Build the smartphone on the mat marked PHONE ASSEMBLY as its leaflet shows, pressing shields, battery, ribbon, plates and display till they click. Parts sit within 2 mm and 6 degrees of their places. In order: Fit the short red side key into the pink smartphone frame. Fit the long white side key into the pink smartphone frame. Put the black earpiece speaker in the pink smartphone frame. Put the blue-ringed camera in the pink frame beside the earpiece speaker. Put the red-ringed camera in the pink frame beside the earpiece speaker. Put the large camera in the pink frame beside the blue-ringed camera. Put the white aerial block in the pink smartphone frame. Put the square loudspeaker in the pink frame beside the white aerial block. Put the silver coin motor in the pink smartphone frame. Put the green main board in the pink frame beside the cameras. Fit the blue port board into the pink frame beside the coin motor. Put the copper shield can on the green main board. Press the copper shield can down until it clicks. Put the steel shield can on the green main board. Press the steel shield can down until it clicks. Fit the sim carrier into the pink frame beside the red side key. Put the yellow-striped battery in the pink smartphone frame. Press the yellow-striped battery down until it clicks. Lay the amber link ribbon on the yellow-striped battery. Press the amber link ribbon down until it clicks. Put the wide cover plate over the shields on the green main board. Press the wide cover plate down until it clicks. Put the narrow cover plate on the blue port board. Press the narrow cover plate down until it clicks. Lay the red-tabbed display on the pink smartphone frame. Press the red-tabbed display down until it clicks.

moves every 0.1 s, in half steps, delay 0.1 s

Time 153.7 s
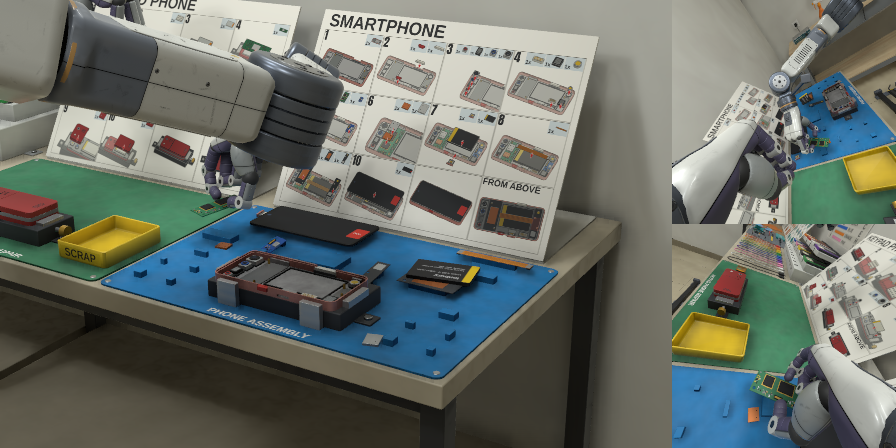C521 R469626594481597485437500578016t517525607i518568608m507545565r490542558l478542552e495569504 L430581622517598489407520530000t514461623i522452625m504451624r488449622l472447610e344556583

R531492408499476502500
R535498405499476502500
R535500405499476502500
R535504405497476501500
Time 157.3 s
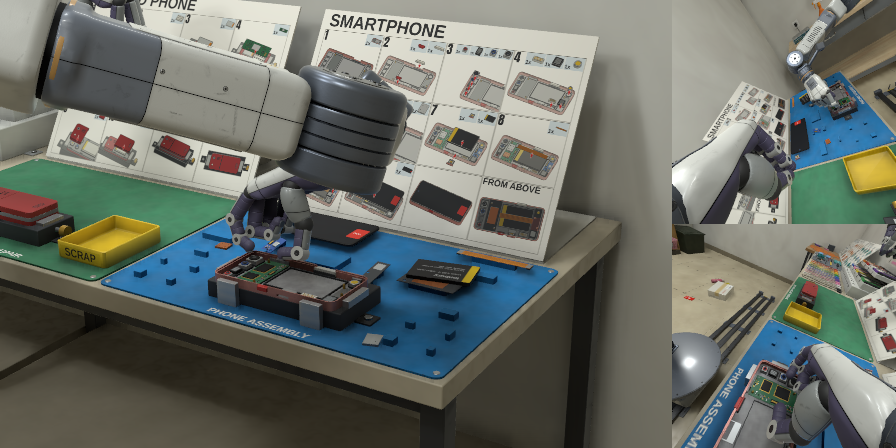C521 R482628558483595475417500556018t517523606i517570608m507543574r490540565l478540559e505565480 L430581622517598489407520530000t514461623i522452625m504451624r488449622l472447610e344556583

R499484545519508485500i500497500
R498490558526510482500t500501500
R498498563529510479500t500502500i500499500
R498502563529510479500t500502499i500496499r500500499e499498506
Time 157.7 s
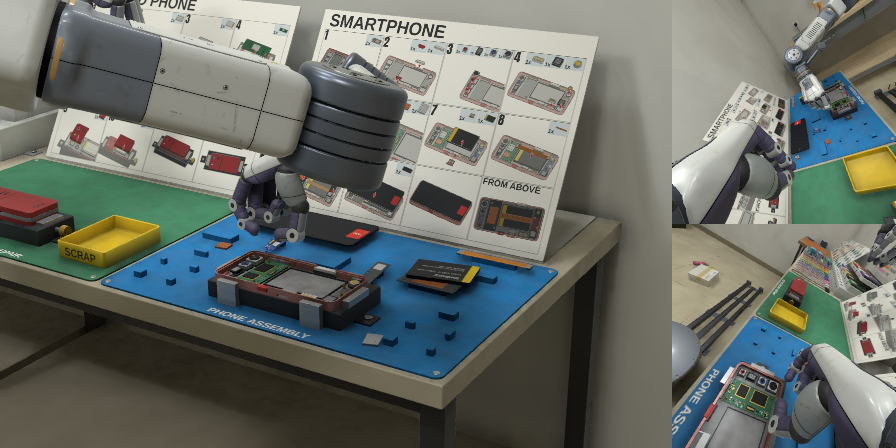C521 R482625570495600494421500562013t517527606i517566608m507543574r490540566l479539559e505565481 L430581622517598489407520530000t514461623i522452625m504451624r488449622l472447610e344556583

R500508564531512480500t500501500i500499500r499500500
R500512564530512482500i500501500
R498524558529510484500
R498536554529508484500i500501500
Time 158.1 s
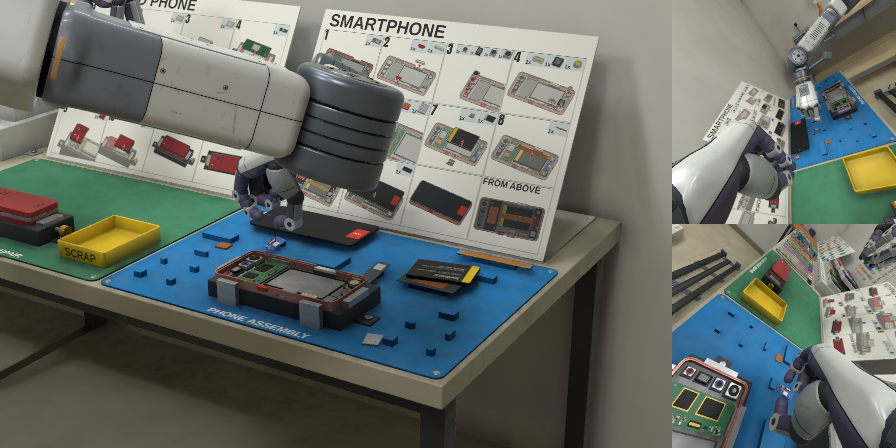C521 R483628585509598515426496567011t517528606i517566608m507543574r490540566l479539559e504567483 L430581622517598489407520530000t514461623i522452625m504451624r488449622l472447610e344556583

R498544538520506488500
R499542518510504494500
R502528505r501500500
hold
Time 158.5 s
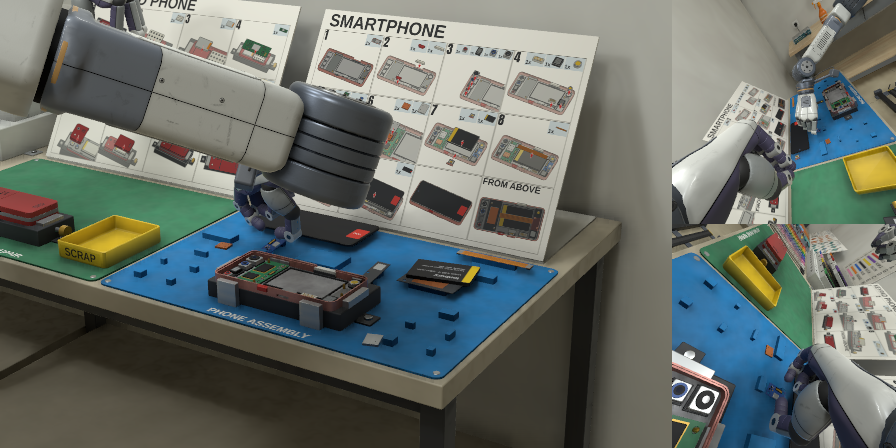C521 R483635590515596524428494569012t517528606i517566608m507543574r490540566l479539559e501572485 L430581622517598489407520530000t514461623i522452625m504451624r488449622l472447610e344556583

R500500500
hold
R500502500
R498506499501502498500
R496510500502502496500
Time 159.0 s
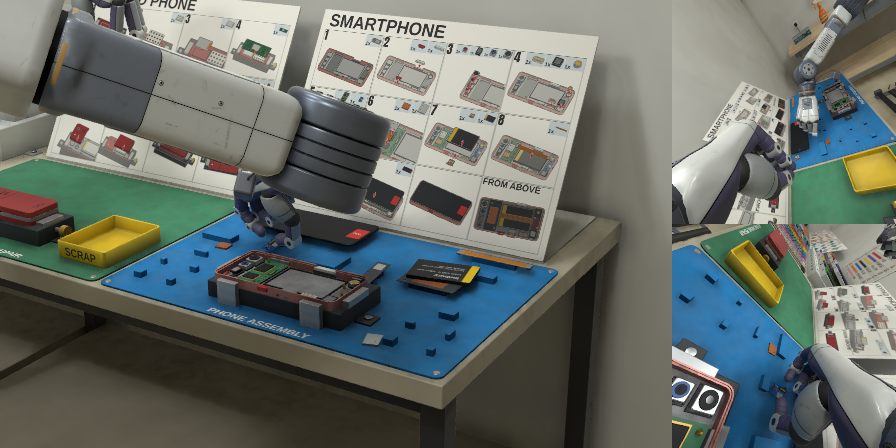C521 R483636590515596524428494569012t517528606i517566608m507543574r491540566l479539559e501572485 L430581622517598489407520530000t514461623i522452625m504451624r488449622l472447610e344556583

R497512501502502496500
R499510502
R500508500 Li500498500
R500506500
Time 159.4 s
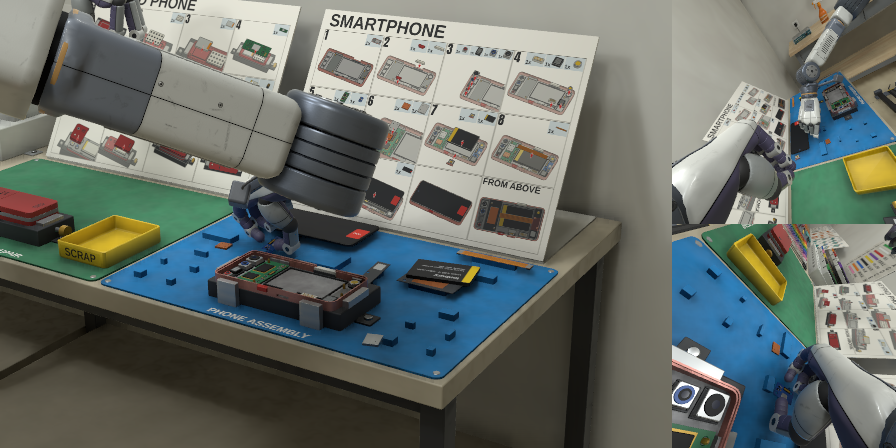C521 R483638591517595525429494570012t517528606i517566608m507543574r491540566l479539559e501573485 L430581622517598489407520530000t514461623i522452625m504451624r488449622l472447610e344556583

R500504500
hold
Rt501505500i501495500
Li501497500
